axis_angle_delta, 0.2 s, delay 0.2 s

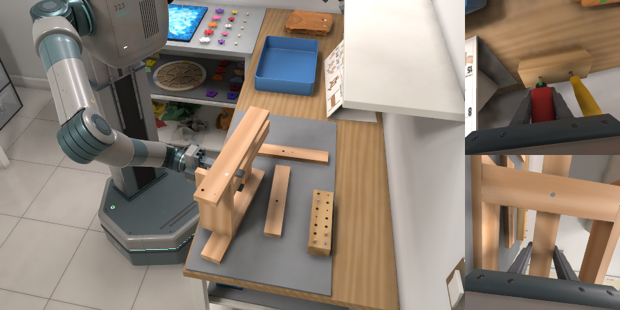R 661 -97 949, 94 33 0, 0 0 100, 50. L 422 991 918, 51 23 -83, -41 91 0, 42. Base. Camera 1176 -662 1818, -49 51 -71, 73 68 -1

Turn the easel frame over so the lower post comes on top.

right position: 0.0 0.0 0.2; rotation: 0.46 -0.88 -0.08 0.2; gripper: 4.0
left position: -0.1 0.0 0.1; rotation: -0.63 0.77 0.10 0.1; gripper: 6.6
base: 0.0 0.0 0.0
